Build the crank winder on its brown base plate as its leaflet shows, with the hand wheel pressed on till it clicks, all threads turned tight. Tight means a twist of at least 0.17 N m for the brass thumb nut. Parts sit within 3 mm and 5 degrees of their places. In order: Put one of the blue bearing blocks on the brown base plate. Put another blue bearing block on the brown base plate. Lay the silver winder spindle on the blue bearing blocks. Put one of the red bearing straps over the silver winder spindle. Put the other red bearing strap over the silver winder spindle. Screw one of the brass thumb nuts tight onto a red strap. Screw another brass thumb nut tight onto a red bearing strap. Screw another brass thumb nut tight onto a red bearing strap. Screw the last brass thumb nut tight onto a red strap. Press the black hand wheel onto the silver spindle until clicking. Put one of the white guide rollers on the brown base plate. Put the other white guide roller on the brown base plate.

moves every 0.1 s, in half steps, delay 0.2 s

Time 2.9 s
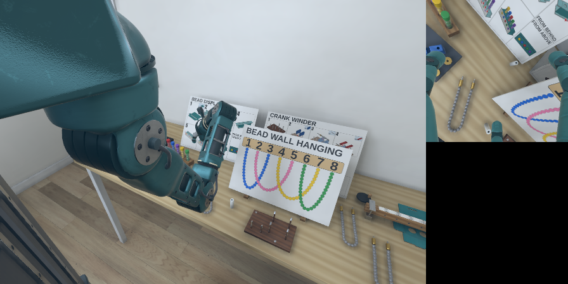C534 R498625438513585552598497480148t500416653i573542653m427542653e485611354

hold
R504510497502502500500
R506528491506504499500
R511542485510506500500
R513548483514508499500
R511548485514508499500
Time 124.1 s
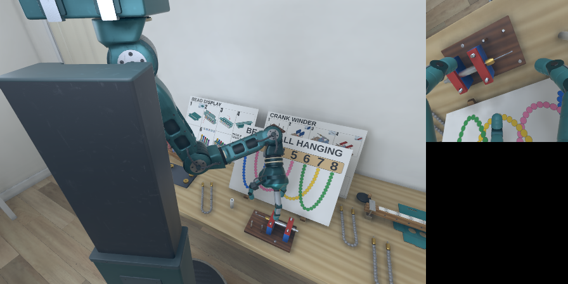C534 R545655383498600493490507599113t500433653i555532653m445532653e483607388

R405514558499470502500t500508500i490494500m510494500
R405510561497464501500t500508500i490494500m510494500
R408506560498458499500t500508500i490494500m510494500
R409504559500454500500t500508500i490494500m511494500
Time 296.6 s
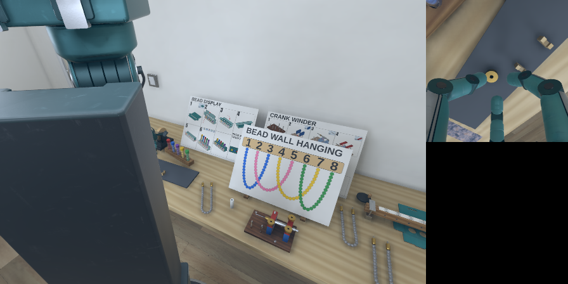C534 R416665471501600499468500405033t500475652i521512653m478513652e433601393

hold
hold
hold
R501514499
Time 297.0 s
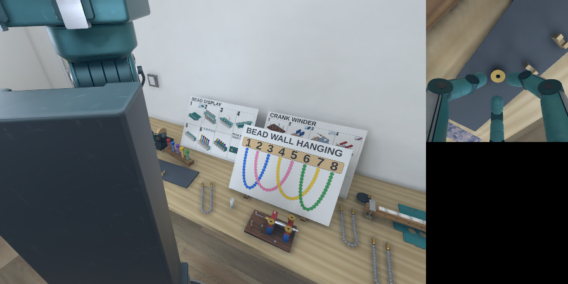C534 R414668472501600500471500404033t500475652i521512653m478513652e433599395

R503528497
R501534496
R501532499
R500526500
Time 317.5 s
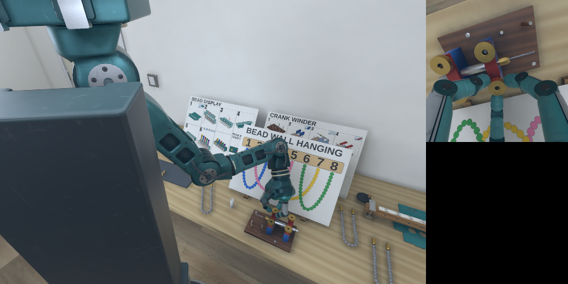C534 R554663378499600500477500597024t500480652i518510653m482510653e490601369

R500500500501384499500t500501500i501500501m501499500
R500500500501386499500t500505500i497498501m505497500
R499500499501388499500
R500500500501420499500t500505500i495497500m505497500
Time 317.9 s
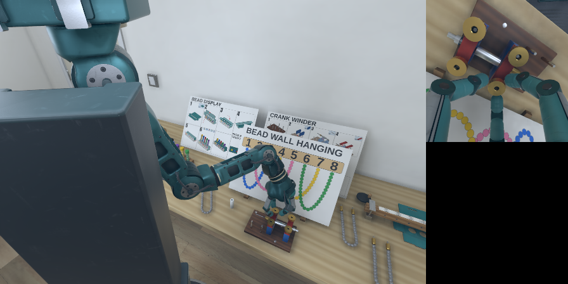C534 R554663378499600499408499539027t500478652i519511652m481511653e477607363

R500500500501470499500t500500499i495497500m501500500
R500502500503526500500t500502499i498499499m504498498
R499502501501574501500t500505498i494496497m508495496
R499502501500602500500t500509497i491495494m512493494
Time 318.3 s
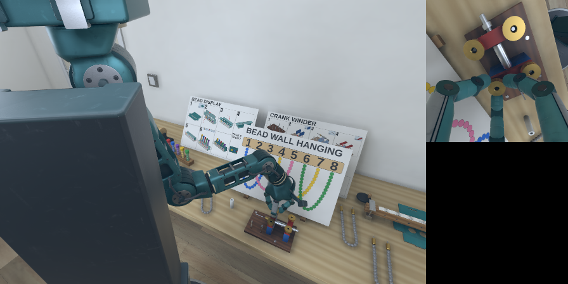C534 R554663378500600499400500498022t500481653i515509654m482510654e473609359

R501500501500612500500t500510496i489494494m513492493
R501500501500616500500
R501500501499616501500
R501500501499616501500
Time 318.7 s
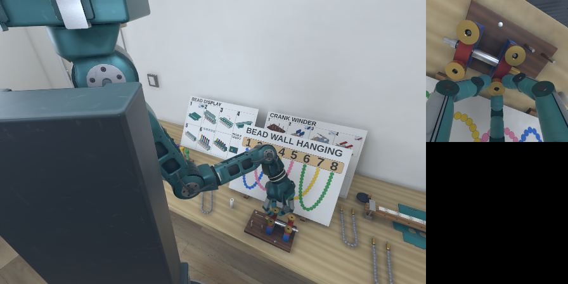C534 R553663378500600500423499564020t500482652i515508652m483510653e478607363

R503500500499616501500
R501498499499596501500
R501498499499552501500
hold
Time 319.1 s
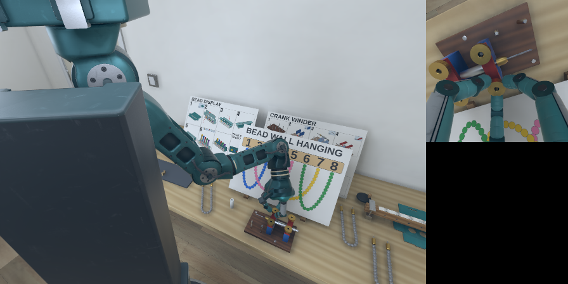C534 R553663378500600500495500600020t500482652i515509652m484509653e490600370

hold
R501498499500492500500t500507497i491495495m510494495
R503500500500476500500t500503499i496498498m504498498
R503500500501440501500t500499500i501500500m499500500
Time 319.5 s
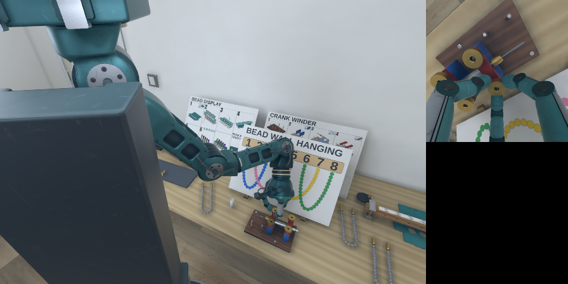C534 R553663378500600500508500600020t500482652i515509652m483510653e495597371

R501500501501406501500
R500500500500388500500t500498500i501501500m498501500
R499500499500384500500t500498500i501501500m497501500
R499500499501384499500t500496500i503502500m496502500
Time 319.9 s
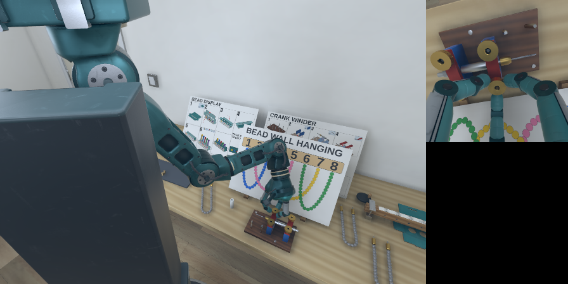C534 R554663379499600500460500592023t500480653i517510653m483510653e488601369

R499500499501386499500t500504500i496498500m503498500
R499500499501388499500t500506500i495497500m505497500
R500500500501394499500
R500500500500438497500t500502499i498499499m502499499
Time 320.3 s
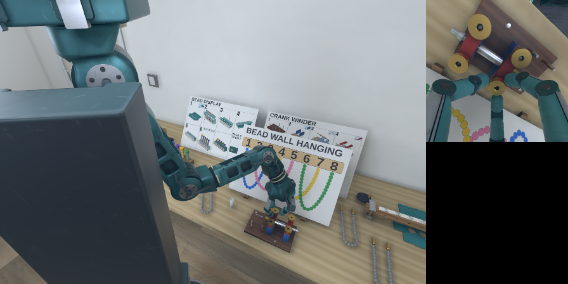C534 R554663379499600499405499532025t500480653i517510653m482511653e476608362

R500500500500492497500t500505497i493496496m505497497
R500502500500546500500t500508496i489494494m510494495
R500502500501586501500t500510495i487492493m513493493
R500500500501608501500
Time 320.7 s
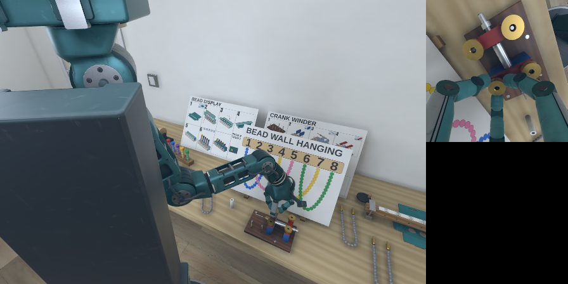C534 R554663378501600499400501501021t500481653i516509653m483510653e473609359

R501500501500616500500
R501500501499618501500m511493494
R501498501499616501500
R501498501499616501500
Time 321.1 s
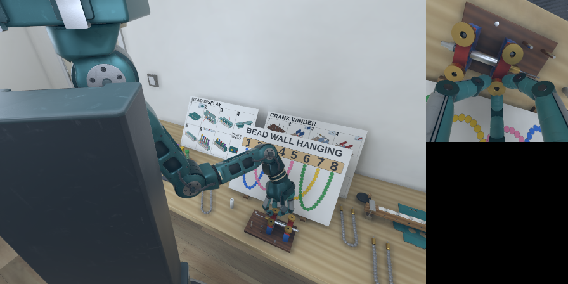C534 R554663378500600501429500570020t500482652i515509653m484509652e479607364

R501498501499614501500t500508497i490494495m510494495
R503498500499572501500t500503499i496498498m504498498
R503498500499516501500t500499500i501500500m499500500
R500500500499458501500m499501500
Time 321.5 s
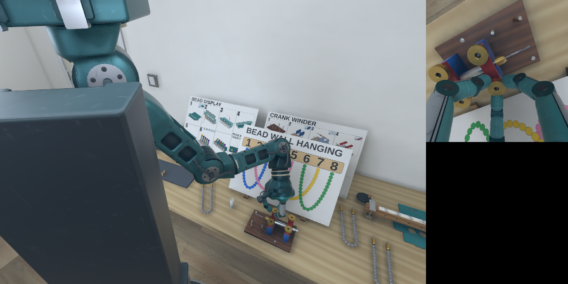C534 R554663379500600500501500600020t500482652i515509653m484509652e492599370

R500500500500414500500t500498500i501500500m498501500
R500500500500390500500t500498500i501501500m498501500
R499500499500384500500t500496499i503502499m496502500
R499500499500384500500m497501500
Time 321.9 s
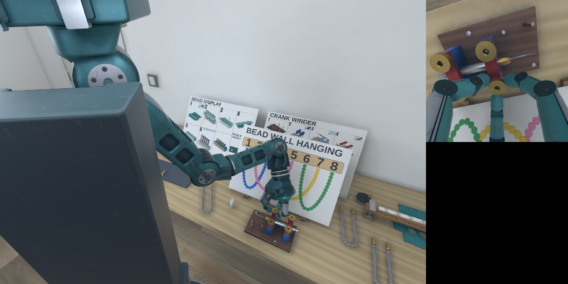C534 R554663379499600500474500596024t500480653i517510653m483510652e489601369

R499500499501384499500t500502500i497498499m502499500
R499500499501386499500m504498500
R499500499500392497500
R501500499500430497500t500505500m504497500
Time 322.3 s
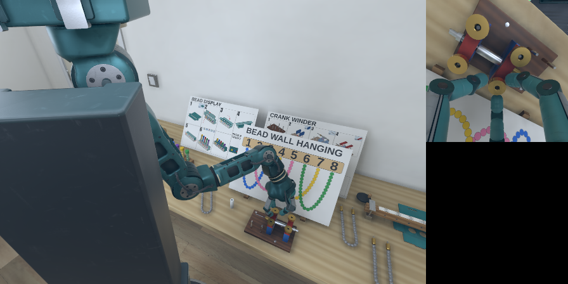C534 R554663379499600500406499535027t500478652i518511652m481511653e477607363

R501500499501480499500t500501500i501500500m504497500
R500500500501536501500t500502499i496498498m503498498
R500502500501580501500t500504497i492495496m508496495
R500502500500606500500t500506497i491495496m508496495
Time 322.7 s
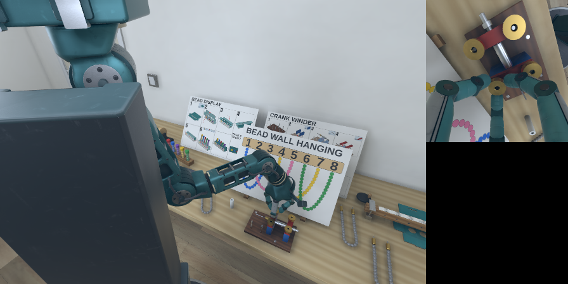C534 R554663379500600500400500499023t500480653i517510653m483510653e473609359

R500500500499614499500t500507497i491495496m509495496
R503498500497616500500t500508497i491495496m509495496
R503498500499616501500i490494496m511494495
R503498500500616500500
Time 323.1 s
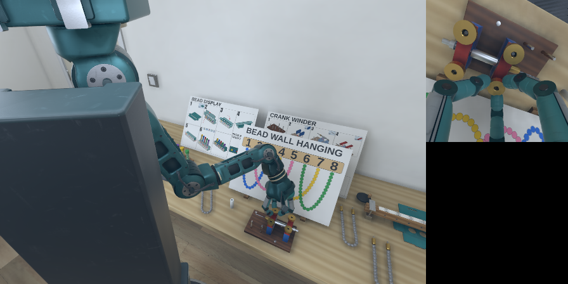C534 R553663379500600500426500567020t500481652i515509652m484509652e478607364

R501500499500616500500m510494495
R501498499499582501500t500504499i495497498m505497498
R501498499499526501500t500499500i500500499m499500500
R500500500501466501500i501500500
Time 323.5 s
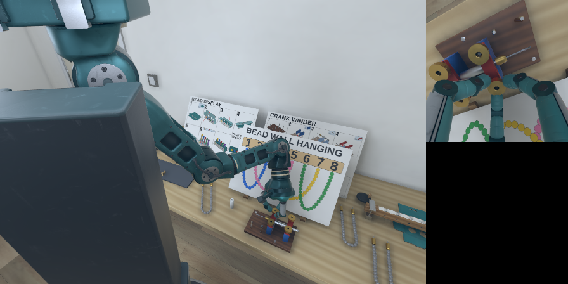C534 R554663379500600500499500600020t500481652i516509652m484509652e491600370

R500500500501418501500t500498500i501501500m498501500
R499500499500392500500t500498500i501501500m498501500
R499500499500386500500t500497500i502501499m497502500
R497500500501384499500t500499500
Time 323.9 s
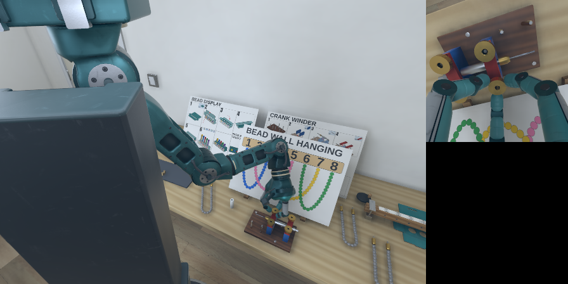C534 R554663379499600500467500594024t500479652i518510653m483510652e490601369

R500500500501384499500i499500500m501500500
R500500500501386499500t500505500i497498500m504498500
R500500500501388499500
R500500500501418499500t500505500i496498500m504498500
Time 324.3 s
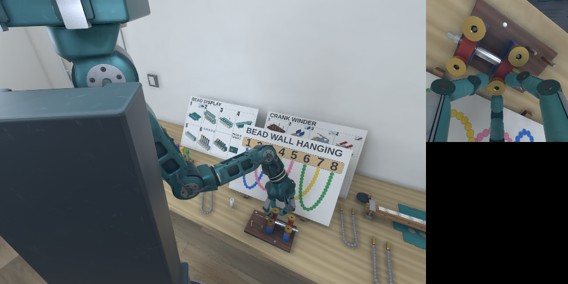C534 R554663378499600499408500539027t500478652i519511652m481511652e477607363

R501500499501470499500t500501499i499499499m502499499
R500502500501526499500t500504498i495497498m507496497
R497502500500574500500t500507496i491495495m511494494
R499500501500602500500t500506498i493496497m509495496
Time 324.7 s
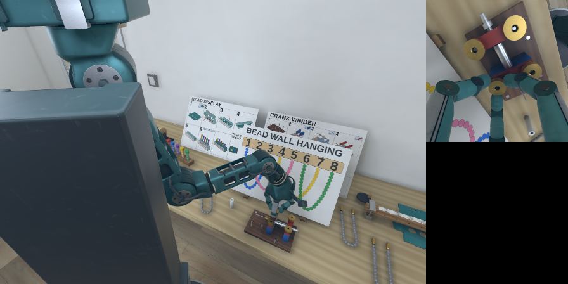C534 R554663378500600499400500498022t500481653i517510652m483510653e473609359

R500500500500612500500i493496497m508495496
R500500500500614500500t500507497i492496496m509495495
R500500500500616500500i491495496m510494495
R501500501499616501500t500508496i491495495m511493494
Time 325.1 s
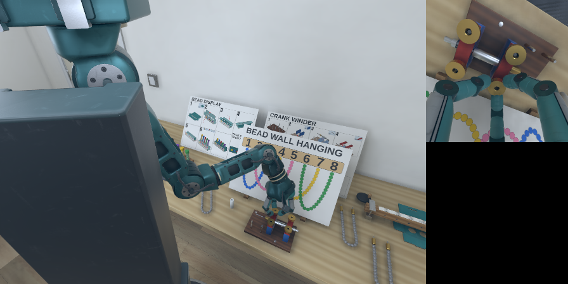C534 R554663378500600500423500564020t500482652i516509652m484509652e478607363

R501500501499616501500
R500498500500594500500
R500498500500550500500
hold
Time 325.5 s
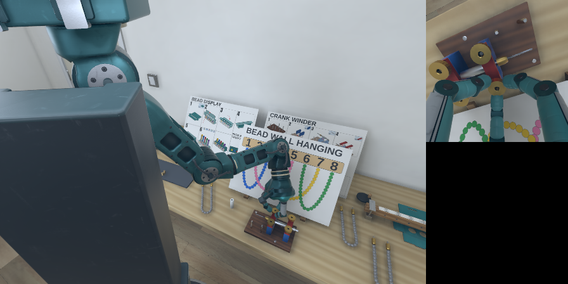C534 R554663378500600500495500600020t500482652i516509652m484509652e491600370

hold
R500498500501492501500t500506498i492496497m509495496
R500500500500476500500t500502499i497498499m503498499
R500500500500440500500t500499500i501500500m499500500
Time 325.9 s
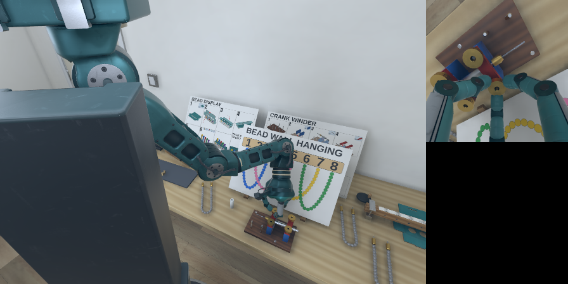C534 R554663378500600500508500600020t500482652i516509652m484509652e495597371

R500500500500406500500t500499500
R500500500500388500500t500499500i502501500m498501500
R499500499500386500500t500498500m498501500
R499500499501384499500i502501500m498501500
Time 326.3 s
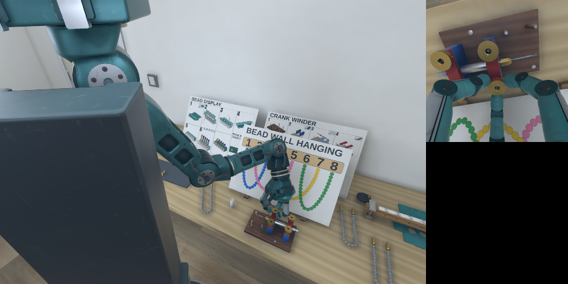C534 R554663379499600500469500595023t500480652i517510652m483510652e488602369

R499500499501386499500t500502500i498499500m502499500
R499500499501388499500t500504500i496498500m504498500
R500500500501394499500t500505500
R501500499500438497500t500499500i496498500m502499500
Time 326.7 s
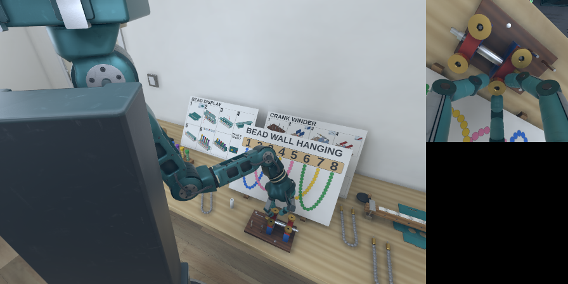C534 R554663379499600499405499532025t500480652i518510652m482510652e476608362

R501500499500492497500t500503498i497498498m504498498
R500502500500546500500t500506497i492495496m508495496
R499502501501586501500t500508497i491495495m510494495
R500500500501608501500i491495495m510494495
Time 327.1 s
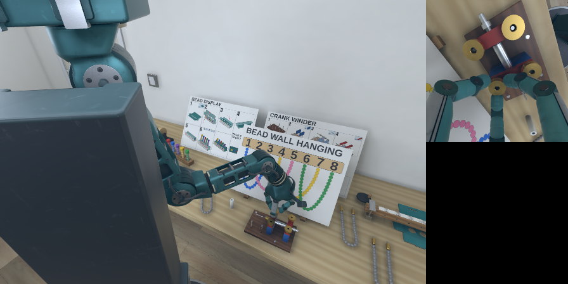C534 R554663378501600499400501501022t500481652i516509653m483510653e473609359

R500500500500616500500t500508497i490494495m511494495
R500500500499616501500
R500500500499616501500
R501500501499616501500
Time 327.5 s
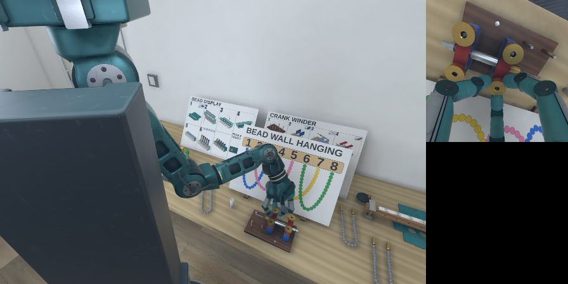C534 R554663378500600500429500570020t500482652i516509652m484509652e479607364

R501500501499614501500t500506497i491495495m509495495
R500498500499572501500t500503499i496498498m504498498
R500498500499516501500t500499500i501500500m499500500
R501500501500456503500m499501500
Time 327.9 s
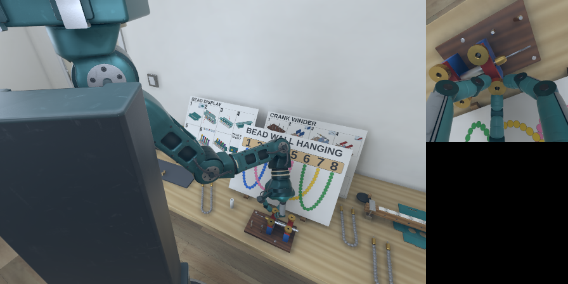C534 R554663378501600500493500600020t500482652i516509652m484509652e492599370

R499500501501412501500t500498500i501501500m498501500
R497500500500390500500t500498500i501501500m498501500
R499500499500384500500t500497499i502501499m497502500
R499500499500384500500i502501500
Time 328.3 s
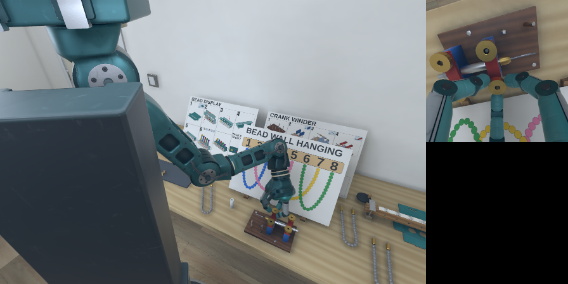C534 R554663379499600500463500593024t500480652i518510652m483510652e489601369

R499500499501386499500t500501500i499499500m502499500
R499500499501388499500t500503501i497498501m504498500
R501500499501390499500
R501500499500428497500t500504500i496498500m504497500
